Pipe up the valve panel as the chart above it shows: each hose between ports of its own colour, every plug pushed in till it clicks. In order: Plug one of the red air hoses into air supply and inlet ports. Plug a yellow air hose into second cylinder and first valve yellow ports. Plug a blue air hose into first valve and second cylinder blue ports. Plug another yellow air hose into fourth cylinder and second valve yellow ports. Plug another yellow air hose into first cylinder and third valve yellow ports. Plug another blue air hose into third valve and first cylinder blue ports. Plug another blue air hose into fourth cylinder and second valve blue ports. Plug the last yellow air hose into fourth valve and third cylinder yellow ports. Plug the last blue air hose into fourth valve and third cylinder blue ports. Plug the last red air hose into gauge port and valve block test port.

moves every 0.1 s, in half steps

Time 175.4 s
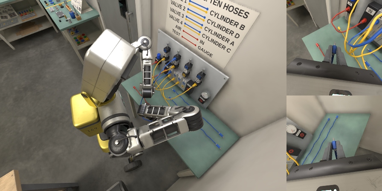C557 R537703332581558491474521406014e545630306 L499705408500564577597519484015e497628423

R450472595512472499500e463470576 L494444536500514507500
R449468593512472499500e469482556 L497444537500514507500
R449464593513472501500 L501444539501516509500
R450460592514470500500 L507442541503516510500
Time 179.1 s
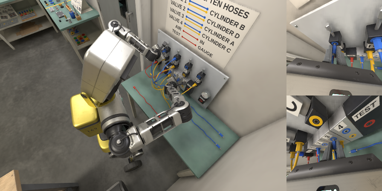C557 R559711420543551574549556433014e540642320 L531672458542551575549556434015e452622456

R528498512 L520498515
R531498512 L522498517
R535498512 L523498518
L522498517
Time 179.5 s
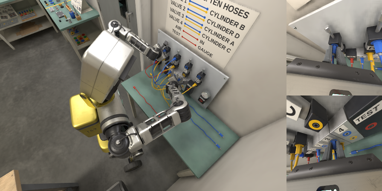C557 R561711421541553574549556433015e539642321 L533672459542552574549556433015e453622456

hold
R515500504 L509500506
R506500501 L504500502
R503500500 L503500500
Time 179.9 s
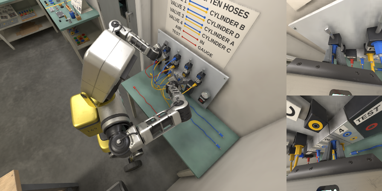C557 R561711421542552574549556433014e539642320 L533672459542552575549556433015e452622456

R503500500502502499500
L504500502
hold
L500500500500500500500
hold
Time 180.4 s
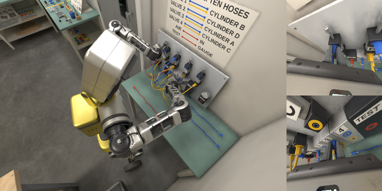C557 R561711421543551574549556433014e539643320 L533672459542551575549556434015e452622456

hold
hold
R504500499500502500510 L500500500500500500510
hold
hold
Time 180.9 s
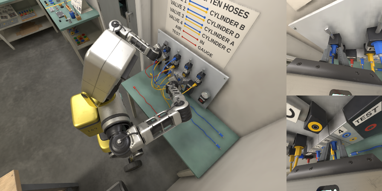C557 R562711421544551574548556433024e539643320 L533672459542551575549556434025e452622456

hold
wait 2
R473474483 L488492484502502499500
R448446466 L477482467
R444426469 L469474460499500498500
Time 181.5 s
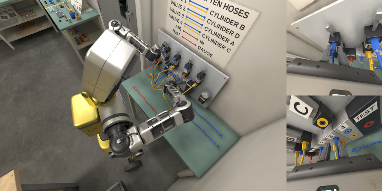C557 R556705417543551574548556433024e541637317 L531670456543551575549556433025e451622456

R446418487 L468474466496498498500
R446416497 L469472473492498496500
R443418496 L470470475491498494500
R435434485e480436500 L471466474491496494500
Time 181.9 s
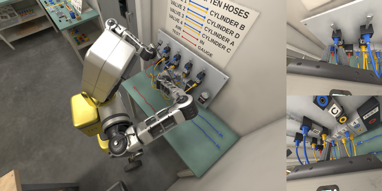C557 R544687415544551574548556433024e539622315 L524664449544553573551551431025e447620456

R426454472499504498500 L475468476490494493500
R419476459496508498500 L479472473489494491500
R417492449495512496500 L484476467490492493508
R429498435493518497500 L489480457490490493500
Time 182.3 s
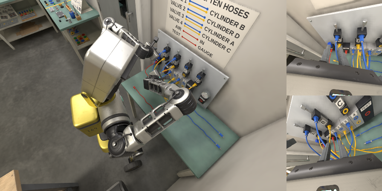C557 R527681406548552570545554429024e534613317 L519657442544556570558543430032e446617456

R448504424490522497506 L494486447490488493500
R476508414489526495500e482480513 L501494436491488491500e557460469
R503512407488528494500e491484501 L505502428491486491500e567444452
R533516402487530495500e504490482 L507510424491484491500e573440438
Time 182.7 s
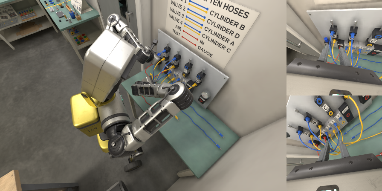C557 R520682388562555556533546418030e531609319 L519655429541558570567533433033e457609449

R556518403488530497500e516494467 L507518424494482492500e575442427
R570520408488530497500e521496458 L507526427494482492500e571448420
R576522414488528497500e522500455 L506530432493484493500e562456419
R579524421489526498500e524502451 L503534439494486495500e554464417
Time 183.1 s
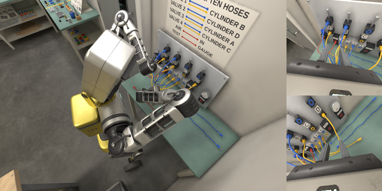C557 R535686367573557536515538409030e535608311 L520661412535559573577526441033e473597432

R581526425490526500500e523504449 L500538446495486493500e553482426
R583526426490524500500 L498542450495486493500e553508440
R583526431489524498500 L498546452495486493500e552520448
R586530434489524498500e530538439 L496548456495488493500e543510440
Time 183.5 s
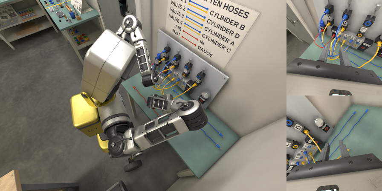C557 R553692351579559517498530405030e540609300 L520670401530559575584520450033e485597417

R584532435490524500500e540564422 L495552459495488493500e539510438
R582536432490524503500e535574418 L497556461497486495500e543526447
R581538435490524503500e525576425 L497562465497486495500e543540454
R582540436488526501500e516574437 L497566468495486493500
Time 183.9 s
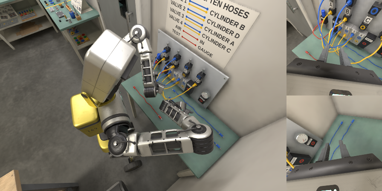C557 R571700337579561498480523405030e547625282 L519682392525560576590515458033e494603405

R580544436488526501500e510570451 L498570470495486493500
R578546437490526503500e504556465 L502572469497486492500e540566467
R577548440491526504500 L506576471497486492500e535576470
R575550444491526504500 L509580474497486492500
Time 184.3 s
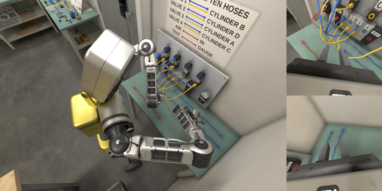C557 R589710323575561476460514409030e548637275 L519699385520561577594509468033e503617396

R575552444491526504500 L511582475497486492500
R574552445491524504500e500550507 L513584473498486494500e521590478
R573554448492524506500e499556516 L517584476498486494500e515598487
R568556451493524505500 L518578477498486494500e509592489
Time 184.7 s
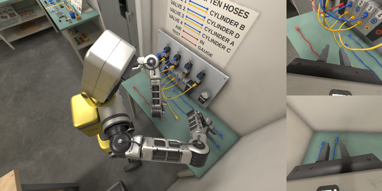C557 R606722310566562457443505418030e549648277 L522717380514561578598504479033e507636391

R561554459495522503500 L518570480498488494500
R550550470495516503500 L513556483498492497500e496576498
R535540480497510502500 L510538490499494498500e494556502
R517530493498504501500 L505522497e496526498
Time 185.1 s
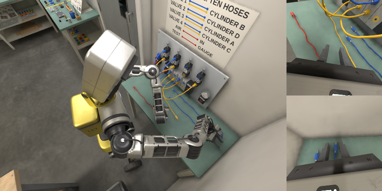C557 R617733302558561446432500427030e547658286 L525730376510561579599501487033e507652389

R506520501 L502508496499500498500
R501510502
hold
R500500503
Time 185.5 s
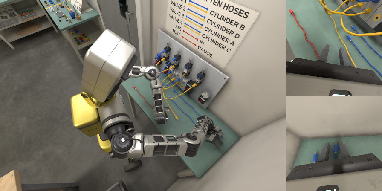C557 R618736301558561446432500427030e547660287 L526731376510561579599500487033e507653388

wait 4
R501500502
hold
hold
hold
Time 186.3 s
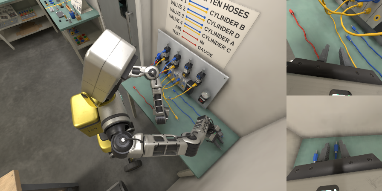C557 R618736302558561446432500427030e547660288 L526731376510561579599500487033e507653388

R500516500500502500500
R500530500
R500532500500502500500
R500524500
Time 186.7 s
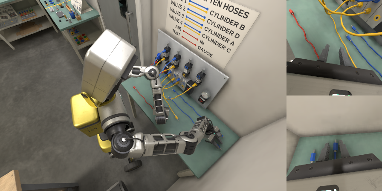C557 R618741302557562446431500428030e545665291 L526731376510561579599500487033e507653388

R498518501
R498512501
hold
hold
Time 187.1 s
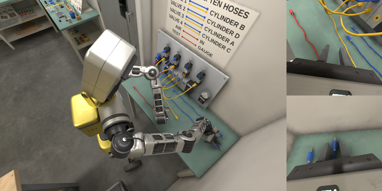C557 R618744302557562446431500428030e544667292 L526731376510561579599500487033e507653388

hold
R502500499500500500469
hold
hold
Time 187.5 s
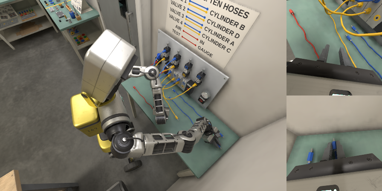C557 R618743302557561446431500428015e544667292 L526731376510561579599500487033e507653388

hold
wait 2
R500476497
R502454496500496500500
R503452493500492500500 L502498499
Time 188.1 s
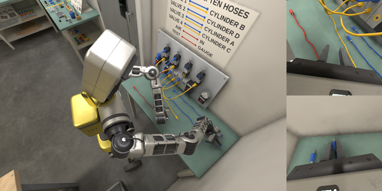C557 R618738301558561446432500427014e546663288 L526731376510561579599500487033e507653388

R497464492498486501500 L506500498499502498500
R493476490496478501500 L509500496497504500500
R489488488496472501500 L510498493497504500500
R484494484494470499500 L512496489496504498500
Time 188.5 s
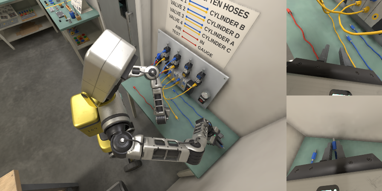C557 R617733299566561455444498417014e548656278 L527730375512562577599500485033e507652388

R479494481492468499500e493486436 L515494487496506498500
R471494477492472499500e488494432 L520492480500506500500e499506491
R463496470493482500500e485498434 L526492474502504499518e497518485
R462494468496494501500 L526494474503504500500e498514480
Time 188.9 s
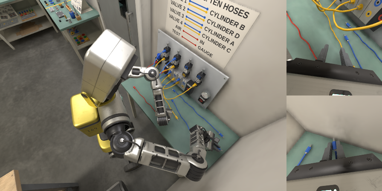C557 R610732294574558465462493408014e545654263 L532729371515563576598499481051e507654386

R465494468500508500500 L525496480e498508477
R471496474503520500500 L521500488e499510481
R478498479506530501500 L517502496503500500500e495514493
R484498484507534500500 L513504501e496516498
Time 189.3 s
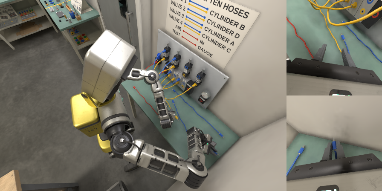C557 R604730288569559457450495413014e544653260 L536729368516561577598500481051e506656382

R485498486507534500500 L512504506e498512504
R478498483506532501500 L515506511500500500500
R471496477506528501500 L523508518
R459494463504522499500 L533512526
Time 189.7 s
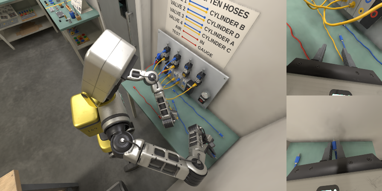C557 R599730284557561445431499427014e544654260 L540730370515561578598500481051e506658383

R447492454502516499500 L542516531e495522511
R441490449500510500500 L546518533e494526509
R441490449500506500500 L547518535e493526505
R450492457500504500500 L540514528e492524503
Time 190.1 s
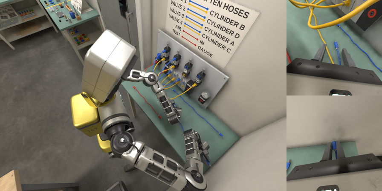C557 R587728273552562441425500434014e540652249 L550734378515561578598500481051e505663385

R462494468500504500500 L530512521
R478496479 L520508515
R488498487 L512504506
hold
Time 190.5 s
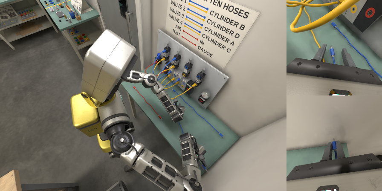C557 R581727268551562440424500435014e537651244 L555735381515561578598500481051e504666384

L501500502
R500500500
L500500500
hold
hold
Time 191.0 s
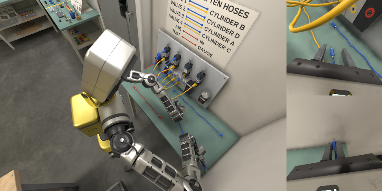C557 R581727268551562440424500435014e537651244 L555736381515561578598500481051e504666384

L500516500500500500482
L498532501e485532496
L498534501498502501500
L498528501
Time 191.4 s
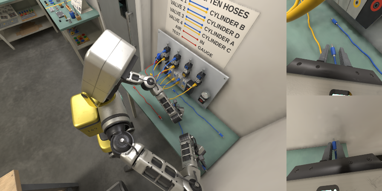C557 R581727268551562440424500435014e537651244 L555741381515562577598500480033e502671383

L500518500
L499512498
hold
hold
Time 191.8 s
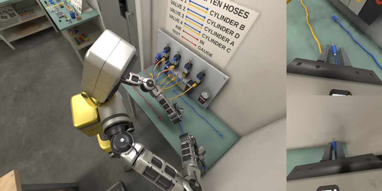C557 R581727268551562440424500435014e537651244 L554744381516562577598500480033e501672381

hold
L501500502500500500467
hold
L500500500
hold
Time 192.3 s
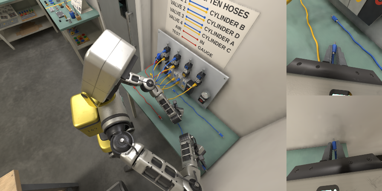C557 R581727268551562440424500435014e537651244 L555743381516562577598500480014e501672381

hold
hold
hold
hold
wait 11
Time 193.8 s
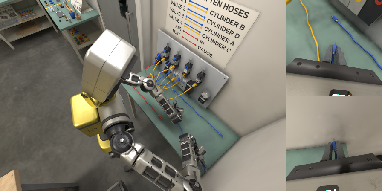C557 R581727268551562440424500435014e537651244 L555743381516561577598500480014e501672381

R500486503 L489476491
R502468506498498501500 L476454480
R507446513497496502500 L464448474
R513430518495494503500 L451458466
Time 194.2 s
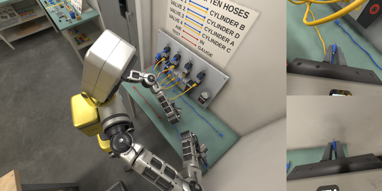C557 R582718270552561441426498433014e537649243 L548735376516562577598500479014e503668387

R520418528492490503500 L443464462501502502500
R524412537491486504500e511460512 L438466465500504503500
R524414547491482504500 L441462476499510506500
R521422554491478501500 L445454488497518510500e511460529
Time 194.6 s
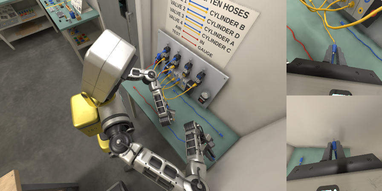C557 R587699279557559443434492425014e538641245 L535727370519563575596503473014e504665391

R515434563496476501500 L448442500498522514500e517426527
R511444573497472500500 L453430509503526518500e516402523
R503456584500470500500 L456420517507526520500e512384513
R498466590502466499500 L457414523510524520500e503374508
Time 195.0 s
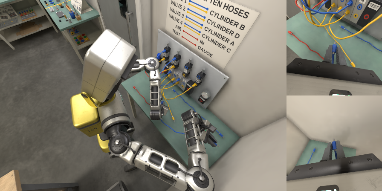C557 R588688296568558456452491413014e541635251 L525711372526565572588515455014e507644396

R491476595503464500500 L463410527512520521500e492372499
R488480597504464499500 L470412527514520520500e480374490
R485486599506464501500 L478420528516520518500e472384488
R483486600506464501500 L487428534514520517500e470410502
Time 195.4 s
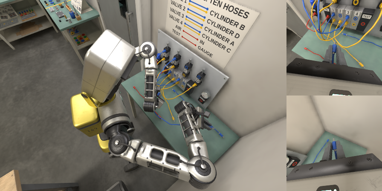C557 R585684318577560478478493403014e544632259 L519692378529561574576532444014e503618395

R482484602506464501500 L505446541514522517500e473442524
R482484602504462502500 L522464548514524517500e477464533
R482480599503462500500 L541482554515524514500
R482474599503462500500 L555500559517526513500
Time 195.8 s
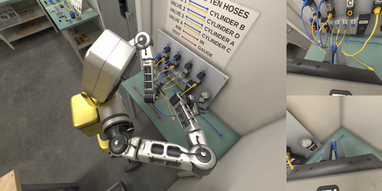C557 R581679340580560502506496400014e547630268 L525686389536556575561547436014e498608402

R480472600503462500500 L560518563515524511500
R480472600503464500500 L558530567513520508500e498520538
R480474600501464502500 L550542567510514503500
R479476598501462502500 L542552569506508501500
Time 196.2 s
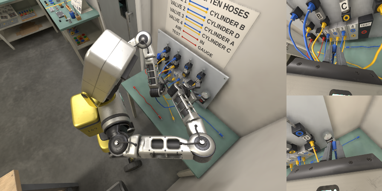C557 R577673362575561525534497406014e547627277 L537693404542551575549556433014e497612409

R478478597503464500500 L535556566e501554553
R479484594504466502500 L529558565500502500500e493574576
R487490585502470503500 L525556563e488578570
R497496568501476502500 L524548554e483564559
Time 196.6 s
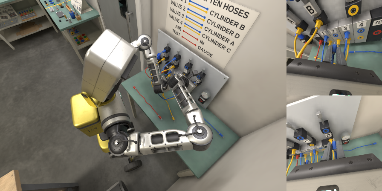C557 R573670382566562543555499417014e548627286 L543705419543551575548557433014e496626423

R507502547501486502500 L520536542e484556543
R512506531501494502500 L516528533e486542532
R513506518 L511518522e487528524
R509506509502498499500 L507510513e490522517
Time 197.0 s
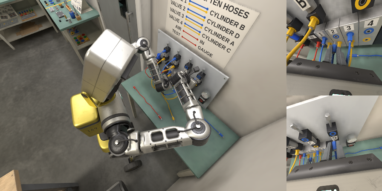C557 R575671388564562546559499419014e547628291 L546711425543551574548556433014e493635430

R504502502 L505504507e494508509
hold
R502500499
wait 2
R500500500
R501500502 L502500499
